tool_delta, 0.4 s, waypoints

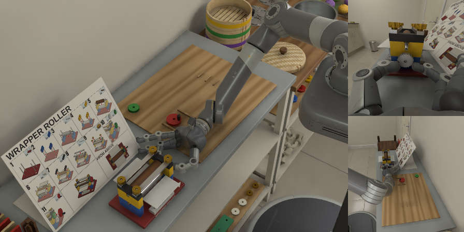R -44 1345 1094, -60 7 -80, -80 0 60, 26, tips 0 -26 157, 30 124 157, 0 24 160, -30 125 157. Base. Camera 1397, -1 71 70, 100 2 0

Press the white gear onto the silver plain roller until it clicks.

R499500493500500500499t500500500i500500500m500500500r500500500 B500500500
